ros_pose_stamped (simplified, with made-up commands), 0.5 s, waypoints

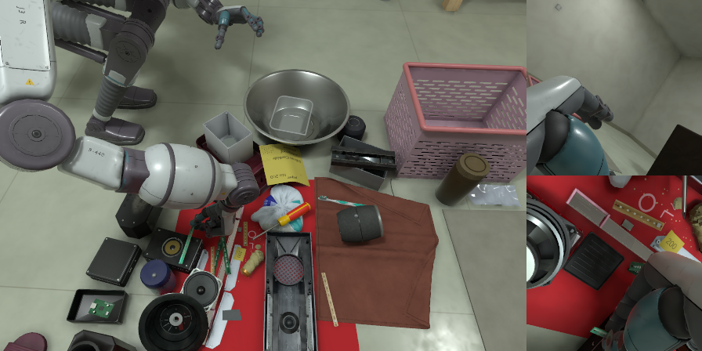R 408 -508 80, -88 -3 -46, 45 -28 -85, 0, tips 22 49 153, 25 67 155, 8 55 79. L 488 55 348, 13 -98 -16, -91 -5 -40, 119, tips 21 13 152, 30 -130 154, 6 -130 154. Camera 631 -953 992, -3 57 -82, 100 6 0
right_pose: {position: {x: 0.4078, y: -0.5080, z: 0.0799}, orientation: {x: -0.679, y: -0.521, z: 0.421, w: 0.300}}
right_gripper: {position: 0.0000}
right_thumb: {thumb_x: 0.0216, thumb_y: 0.0490, thumb_z: 0.1527}
right_index: {index_x: 0.0248, index_y: 0.0665, index_z: 0.1546}
right_middle: {middle_x: 0.0084, middle_y: 0.0551, middle_z: 0.0788}
left_pose: {position: {x: 0.4880, y: 0.0546, z: 0.3484}, orientation: {x: 0.456, y: -0.612, z: 0.564, w: 0.315}}
left_gripper: {position: 0.1190}
left_thumb: {thumb_x: 0.0214, thumb_y: 0.0135, thumb_z: 0.1519}
left_index: {index_x: 0.0299, index_y: -0.1296, index_z: 0.1536}
left_middle: {middle_x: 0.0058, middle_y: -0.1301, middle_z: 0.1545}

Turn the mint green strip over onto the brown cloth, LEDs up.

right_pose: {position: {x: 0.4352, y: -0.5097, z: 0.1482}, orientation: {x: -0.686, y: -0.523, z: 0.414, w: 0.290}}
right_thumb: {thumb_x: 0.0223, thumb_y: 0.0551, thumb_z: 0.1508}
right_index: {index_x: 0.0258, index_y: 0.0613, index_z: 0.1531}
right_middle: {middle_x: 0.0084, middle_y: 0.0552, middle_z: 0.0787}
left_pose: {position: {x: 0.4880, y: 0.0544, z: 0.3484}, orientation: {x: 0.456, y: -0.611, z: 0.565, w: 0.315}}
